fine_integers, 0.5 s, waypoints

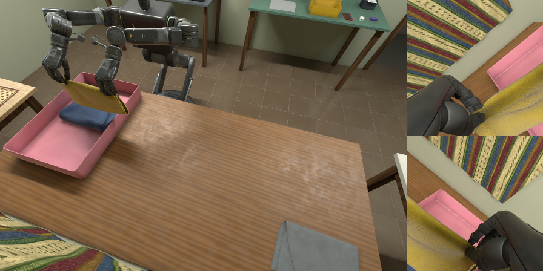R 655 -115 272, 18 0 -98, 98 5 18, 0, tips 19 39 124, 22 55 126, 2 50 125, -13 47 122, -28 49 109. L 656 110 273, 17 0 -98, -98 6 -17, 3, tips 18 -38 124, 22 -57 127, 5 -56 126, -13 -48 121, -28 -49 110. Base. Camera 1149 685 870, -55 -16 -82, -30 95 2
65530,-11499,27157,20773,21731,1870,0,1901,3905,12423,2179,5521,12602,155,5022,12466,-1291,4660,12202,-2795,4901,10904,65584,10981,27271,-20667,21878,-1832,339,1822,-3804,12433,2228,-5652,12725,548,-5633,12599,-1283,-4769,12136,-2787,-4876,10953,0,0,0

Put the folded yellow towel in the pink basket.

65485,-11386,27218,20773,21745,1737,0,2228,8087,9782,1853,2844,11209,454,3881,11858,-1292,4660,12203,-2785,4897,10904,65533,11115,27282,-20691,21897,-1838,9,2227,-8097,9778,1826,-2561,11198,447,-4275,11875,-1272,-4718,12113,-2769,-4943,10951,-79,-8409,3
